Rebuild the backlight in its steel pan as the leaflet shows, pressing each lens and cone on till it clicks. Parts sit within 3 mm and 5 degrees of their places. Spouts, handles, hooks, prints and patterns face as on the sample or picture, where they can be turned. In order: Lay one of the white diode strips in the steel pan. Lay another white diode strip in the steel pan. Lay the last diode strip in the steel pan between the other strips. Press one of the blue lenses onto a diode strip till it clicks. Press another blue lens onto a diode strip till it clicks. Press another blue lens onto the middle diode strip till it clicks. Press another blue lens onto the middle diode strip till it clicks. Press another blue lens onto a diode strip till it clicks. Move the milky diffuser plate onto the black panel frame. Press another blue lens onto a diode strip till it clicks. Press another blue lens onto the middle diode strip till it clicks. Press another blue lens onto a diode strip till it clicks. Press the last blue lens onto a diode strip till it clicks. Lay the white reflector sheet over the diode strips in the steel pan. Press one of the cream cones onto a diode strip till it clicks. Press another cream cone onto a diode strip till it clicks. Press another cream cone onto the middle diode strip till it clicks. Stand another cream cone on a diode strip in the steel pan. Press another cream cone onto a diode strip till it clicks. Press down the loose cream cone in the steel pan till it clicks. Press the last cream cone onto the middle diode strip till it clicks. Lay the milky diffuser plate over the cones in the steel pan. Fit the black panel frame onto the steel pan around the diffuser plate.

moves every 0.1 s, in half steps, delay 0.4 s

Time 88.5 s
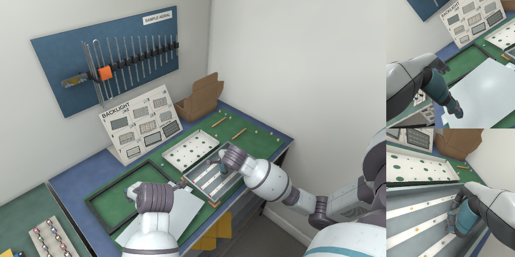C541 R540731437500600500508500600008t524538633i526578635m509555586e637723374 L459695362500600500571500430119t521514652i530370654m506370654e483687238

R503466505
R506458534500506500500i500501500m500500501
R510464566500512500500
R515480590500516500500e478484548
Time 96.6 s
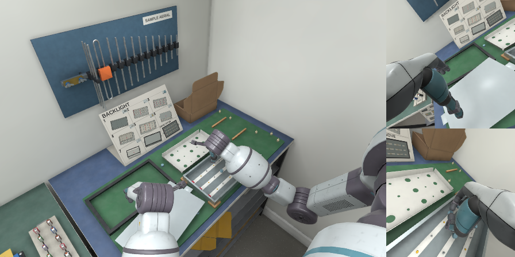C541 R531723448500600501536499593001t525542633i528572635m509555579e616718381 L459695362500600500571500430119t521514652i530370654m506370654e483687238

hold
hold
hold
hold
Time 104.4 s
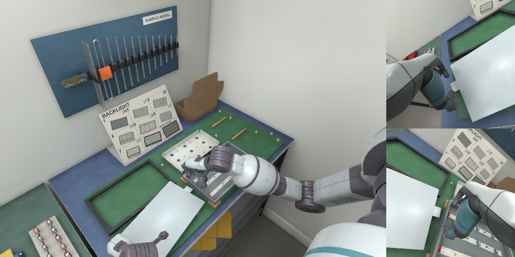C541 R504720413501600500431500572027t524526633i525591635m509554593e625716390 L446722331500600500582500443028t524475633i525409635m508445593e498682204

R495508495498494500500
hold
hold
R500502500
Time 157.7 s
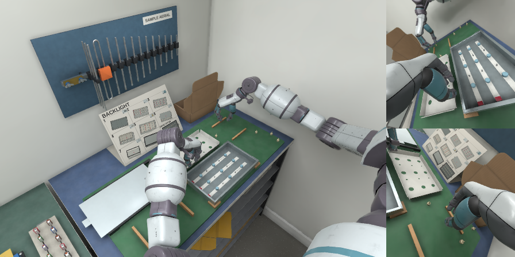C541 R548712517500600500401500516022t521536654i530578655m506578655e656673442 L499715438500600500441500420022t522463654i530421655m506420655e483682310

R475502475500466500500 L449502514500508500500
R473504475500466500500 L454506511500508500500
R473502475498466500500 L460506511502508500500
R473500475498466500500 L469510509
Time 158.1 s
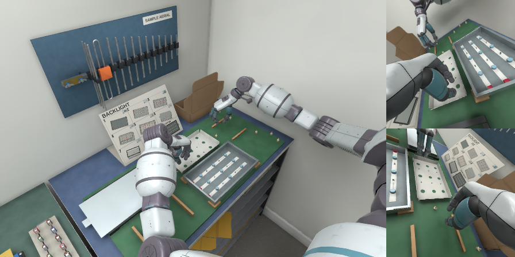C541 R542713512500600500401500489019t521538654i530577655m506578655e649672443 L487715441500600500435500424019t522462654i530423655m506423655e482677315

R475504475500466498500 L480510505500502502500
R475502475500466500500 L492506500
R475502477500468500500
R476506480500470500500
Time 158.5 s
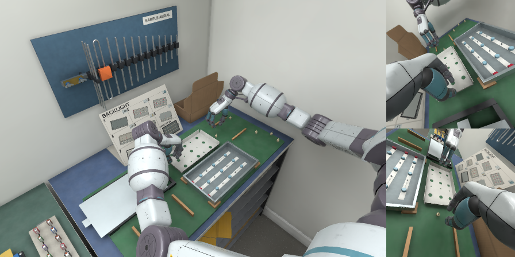C541 R536713506500600500407500463019t521538654i530577654m506578655e640671444 L477716443501600500430501428019t522462654i530423655m506422655e481672320

R480510481498474500500
R487514486500482498500
R492514492500490498500
R497506497500496500500
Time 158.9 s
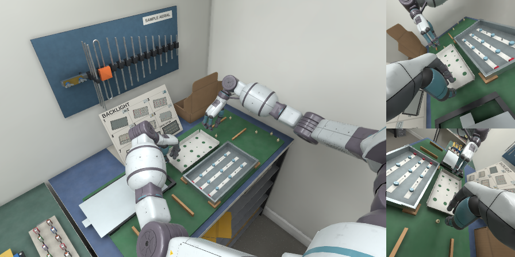C541 R531714501500600500419500441019t521538654i530577654m506578655e631669445 L474717444500600500430500429019t522462654i530423655m506422655e481671321

hold
hold
hold
R499516498 L502514500
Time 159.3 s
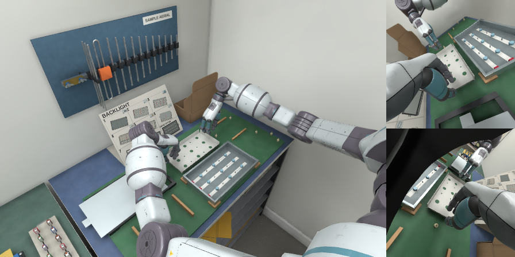C541 R528717497500600500429500430019t521538654i530577654m506578655e624668445 L474717444500600500430500429019t522462654i530423655m506422655e481671321

R499530496 L502528500
R497538495 L504538499
R497534497 L502534500
R499530496 L502528500
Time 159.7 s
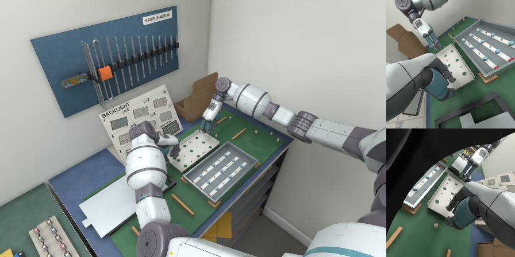C541 R528717497500600500429500429019t521538654i530577654m506578655e624668445 L474717444500600500430500429019t522462654i530423655m506422655e481671321

R500524498 L502522499
R500512500 L500512500
hold
R502500500 L500500500
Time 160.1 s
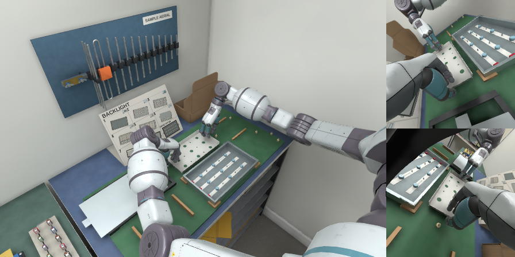C541 R527724496500600500429500429019t521538654i530577654m506578655e623670444 L475724444500600500430500429019t522462654i530423655m506422655e483674321

Rt500503500i500499500m500498500 Lt500497500i500501500m500502500
Rt500506500i500495500m500495500 Lt500493500i500505500m500505500
Rt500506500m500495500 Lm500505500
Rt500506500i500495500m500494500 Lt500494500i500505500m500506500
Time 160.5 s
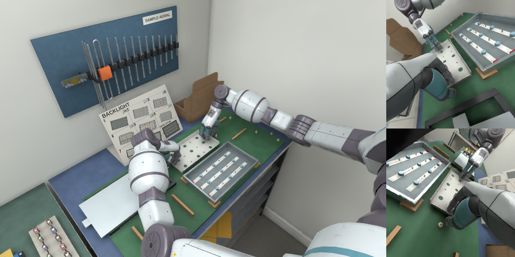C541 R527727496500600500429500429019t521538654i530577654m506578655e623671443 L475727444500600500430500429019t522462654i530423655m506422655e484674322

Rt500506500i500495500m500494500 Lt500494500i500505500m500506500
Rt500505500i500495500m500494500 Lt500494500i500505500m500506500
R500498500t500505500i500495500m500494500 L500498500t500495500i500505500m500506500
R500490500t500502499i500499500m500499499e504492507 L500490500t500498499i500501500m500501499
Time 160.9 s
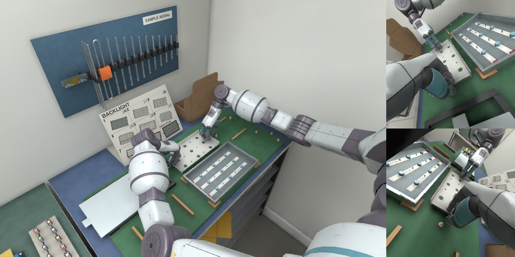C541 R527727496500600500429500429010t522543654i530573655m506573655e623671443 L475727444500600500430500429010t522457654i530427655m506426655e484675321

R500480500t500505498i500498499m500498498 L500480500t500494498i500502499m500502498
R500468500t501509497i500496498m501497498 L500468500t500491496i500504497m500503497
R500466500t501510497i500494498m501496498 L500464500t501490497i500506498m500505498
R502466500i500494498 L498466500t501491497
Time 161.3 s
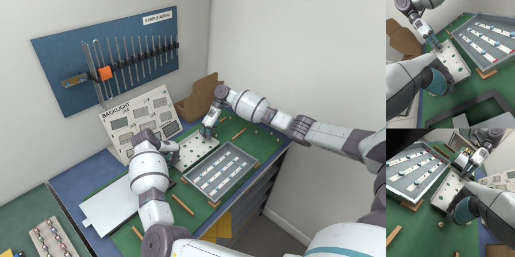C541 R527727496500600500429500429000t522548654i530568655m505568656e623671443 L475727444500600500430500429000t522452654i530432655m506432656e484675321

R500472500m500495498 L498474500i499506498
R500484500 L500484500
hold
R501500502
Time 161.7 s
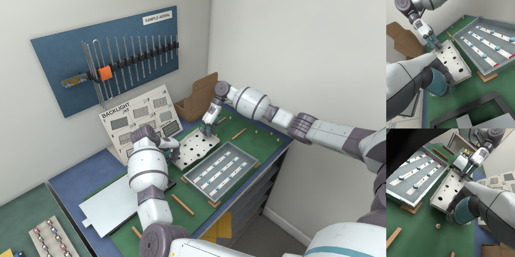C541 R527721496500600500429500429000t522550653i530568655m506568655e624669444 L475721444500600500429500429000t522450653i530432654m506431655e482673321

hold
R500496500 L499498498
R503488497 L501488496e491492494
R510476492 L509476490
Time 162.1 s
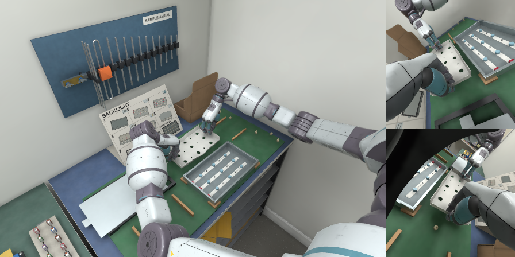C541 R527717496500600500429500429000t522550653i530568655m506568655e625668445 L475717444500600500430500429000t522450653i529432654m506432655e482672321

R526470480 L522470477
R543476461 L541476459
R559486444 L557484444
R570492435 L568490434
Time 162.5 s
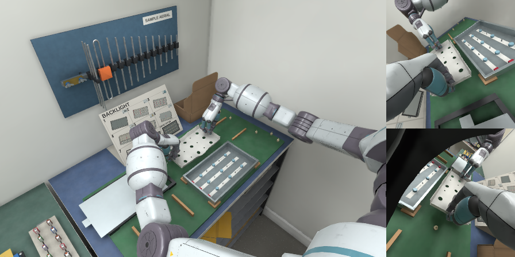C541 R527716496500600500429500429000t522550653i530568655m506568655e625668445 L475716444500600500429500429000t522450653i529432654m506432655e481671321

R574498432 L571498429
R574502432 L573500429
R572502431496498499500 L571500431
R572502433 L568502432
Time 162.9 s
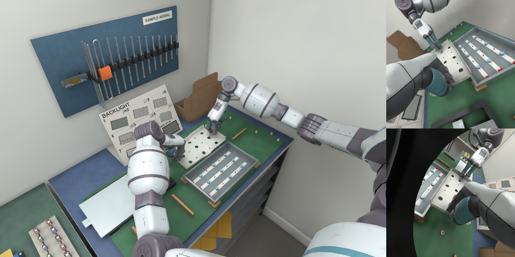C541 R535711488500600501429500429000t522550653i530568655m506568655e638671444 L483711436500600500430500429000t522450653i529432654m506432655e479675312

R567506438e589496481 L565506436
R559510444 L559510444
R543522459 L541522459
R526532478 L525532475
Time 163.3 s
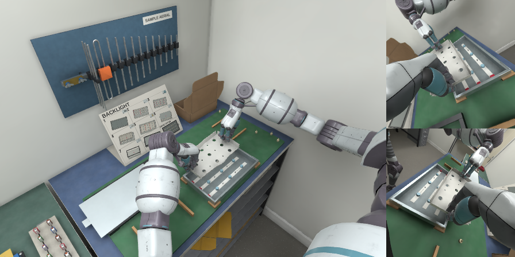C541 R551710474500600501429500429000t522550653i530568655m506568655e660675440 L499710421499600501430500429000t522450653i529432654m506432655e479683297

R511536490 L509536490
R503530497 L500530498
R500516500 L498516500
hold
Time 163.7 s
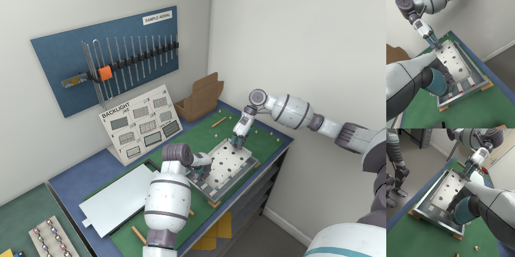C541 R563712462500600501430500429000t522550653i530568655m506568655e676675436 L512713410499600501430500429000t522450653i529432654m506432655e480688287

hold
hold
R500508502 L498506501
R499512504 L497512503
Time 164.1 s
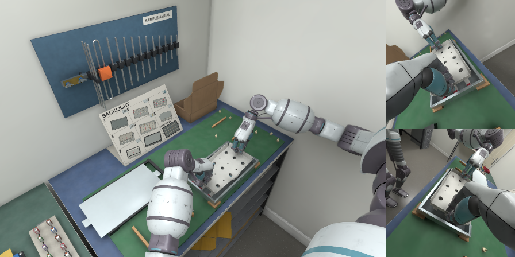C541 R565718461500600500430500429000t522550653i530568655m506568655e678676434 L513719409500600500429500429000t522450653i529432654m506432655e482690285

R500514502 L500514502t500492497m501506497
R498512500 L502512500
R497512495 L504512501
R495512495 L503512503
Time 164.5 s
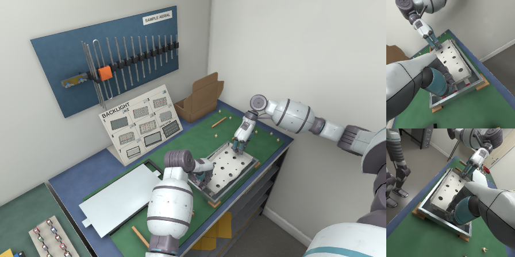C541 R565719461500600500430500429000t522550653i530568655m506568655e678676434 L513719409500600500429500429000t522450653i529432654m506432655e482690285

R495512497 L503512505
R497510497 L501510502
R500506498 L502506500
R500504498
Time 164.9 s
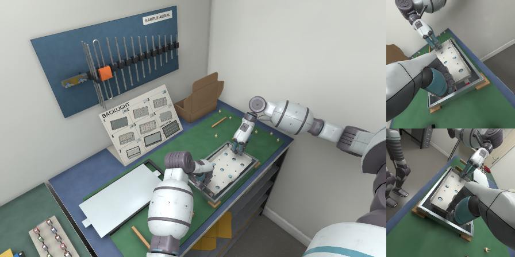C541 R564721461500600500430500429000t522550653i530568655m506568655e677677433 L513722409500600500429500429000t521450653i529432654m506432655e483691285

hold
L501502502
Rt501506498i500496499m500497499 Lt501493498i500503499m500503499
R497502497t500502499i500499499m500499499 L503502503t500498500i500501500m500501500
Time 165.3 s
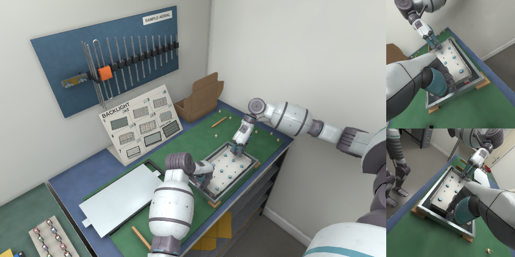C541 R564723461500600500430500429000t522550653i530567654m506567655e677678433 L513724409500600500430500429000t521451653i529433654m506433654e483691285

R495502495t500499500i500501500m500501500 L505500505t500501500i500499500m500499500
R495502495 L505500505
R495500495i500502501m500502501 L505500505t500500499i500498500m500498500
R495500497t500501499i500502500m500502500 L505500505i500498500m500498500
R497498497t500499499i500504500m500504500 L503496505t500501499i500496500m500496500
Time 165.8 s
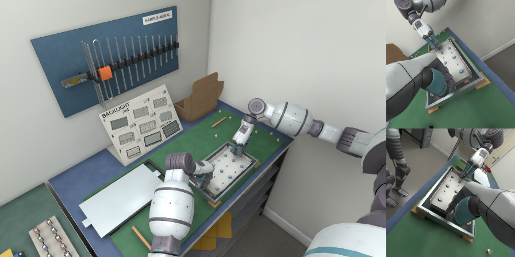C541 R564723460500600500430500429000t522548653i530567654m506567654e677678433 L514724410500600500430500429000t521452654i529433654m506433654e483691285

R497488497t500496499i500506500m500506500 L503486503t500503499i500494500m500494500
R498476500t500496499 L503476503t501504499
R500472500m500503500 L501472502t501503500i500497501
R500476500t500499500 L500476500
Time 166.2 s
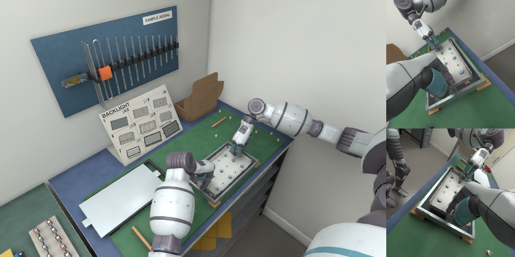C541 R563723460500600500430500429004t521545654i530569654m506569655e677678433 L514723410500600500430500429004t521456654i529431654m506431654e484692286

R500486500 L500486498
hold
Lt500499500
hold
